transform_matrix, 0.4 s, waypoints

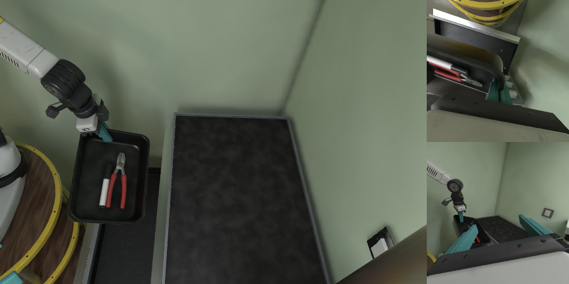R 394 -277 1285, 69 72 -7, 68 -61 41, 110. L 455 164 1086, 19 14 -97, -5 99 13, 3. Camera 703 -448 1844, 8 62 -78, 100 -3 8
right matrix: -0.248 0.678 0.692 0.394 0.329 -0.613 0.718 -0.277 0.911 0.406 -0.071 1.285; gripper: 0.110
left matrix: -0.981 -0.053 0.187 0.455 -0.026 0.990 0.141 0.164 -0.192 0.134 -0.972 1.086; gripper: 0.003

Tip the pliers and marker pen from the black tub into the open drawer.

right matrix: -0.249 0.677 0.692 0.393 0.329 -0.613 0.718 -0.277 0.911 0.407 -0.070 1.285
left matrix: -0.978 -0.056 0.201 0.454 -0.009 0.974 0.226 0.166 -0.208 0.219 -0.953 1.085; gripper: 0.000
